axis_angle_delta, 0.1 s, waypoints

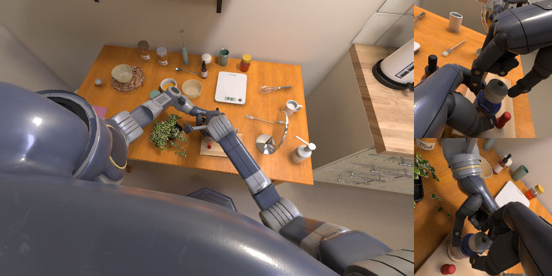R 410 138 119, -1 0 -100, 89 45 -1, 27, tips 14 18 124, 15 76 126, 7 44 74, -10 41 66, -21 39 60. L 414 140 74, -60 -57 -56, -69 73 0, 37, tips 15 -19 124, 24 -71 125, 6 -72 125, -10 -43 56, -22 -42 50. Base. Head 22 66. Camera 88 24 783, 38 15 -91, 38 -93 0

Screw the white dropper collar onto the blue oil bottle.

right position: 0.1 0.1 0.0; rotation: 0.01 -0.02 1.00 22.7; gripper: 2.7; thumb: 0.0 0.0 0.0; index: 0.0 0.0 0.0; middle: 0.0 0.0 -0.1; ring: 0.0 0.0 0.0; little: 0.0 0.0 -0.1
left position: 0.0 0.0 0.0; rotation: -0.79 0.61 0.04 0.1; gripper: 2.3; thumb: 0.4 -3.7 -1.3; index: -0.2 1.8 -0.5; middle: -0.1 1.7 -0.6; ring: 0.0 0.1 0.0; little: 0.0 0.0 0.0
base: 0.0 0.0 0.0
head: -0.1 -0.1
